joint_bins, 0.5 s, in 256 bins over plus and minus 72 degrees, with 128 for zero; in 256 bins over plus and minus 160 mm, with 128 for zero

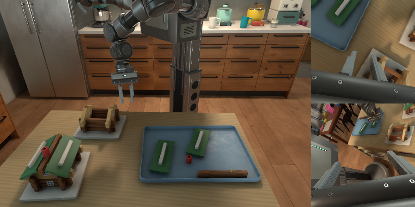R joints 92 52 -52 117 -69 43 -71, 419 -160 522, -15 79 -59, 92 -11 -38, 110. L joints 104 26 -128 108 -73 -8 58, 516 309 189, 13 32 -94, 93 -37 1, 33. Torso joints 834. Base. Camera 878 1036 639, -50 -70 -51, -81 58 -2

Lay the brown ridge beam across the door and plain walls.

128 128 128 128 128 128 128 255 126 157 124 124 129 129 130 76 128 128 128 128
